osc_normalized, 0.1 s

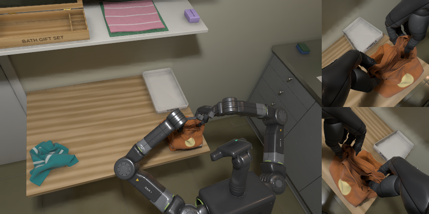R 497 -25 183, -14 16 -98, 95 29 -9, 1, tips 19 44 123, 17 61 127, 4 58 124, -12 55 120, -28 55 109. L 500 83 182, -15 -15 -98, -94 33 10, 4, tips 12 -39 124, 28 -55 126, 4 -61 127, -13 -51 122, -28 -52 109. Base. Camera -112 537 1244, 56 -30 -77, -36 -93 9

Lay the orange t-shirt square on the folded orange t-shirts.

[0.050, 0.000, -0.039, 0.002, 0.029, 0.000, 1.00, 0.000, 0.000, 0.000, 0.000, 0.000, 0.000, 0.000, 0.000, 0.000, 0.000, 0.000, 0.000, 0.000, 0.000, 0.000, 0.051, 0.001, -0.036, 0.007, 0.032, -0.001, 1.00, 0.000, 0.000, 0.000, 0.000, 0.000, 0.000, 0.000, 0.000, 0.000, 0.000, 0.000, 0.000, 0.000, 0.000, 0.000, 0.000, 0.000, 0.000]
